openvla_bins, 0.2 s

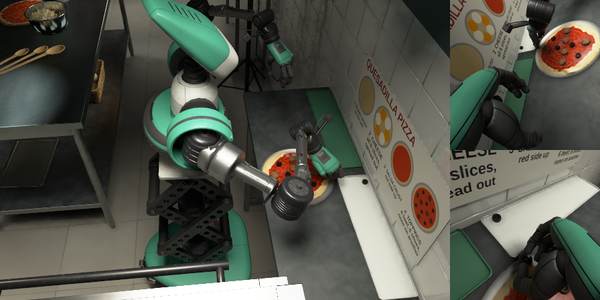R 389 79 1455, 32 47 82, 56 61 -56, 7, tips 17 30 106, 18 61 108, 7 43 70, -10 41 63, -22 40 57. L 196 -269 1513, 2 68 74, -66 -55 52, 62, tips 15 -8 124, 24 -85 125, 6 -86 125, -9 -40 66, -21 -39 59. Base. Camera 1162, -1 -68 -73

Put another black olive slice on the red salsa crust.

101 110 145 125 111 115 15 128 128 128 128 128 129 128 128 129 128 127 129 128 127 129 128 128 128 128 128 128 164 128 128 128 128 128 128 128 128 128 128 128 128 128 128 128 128 128 128
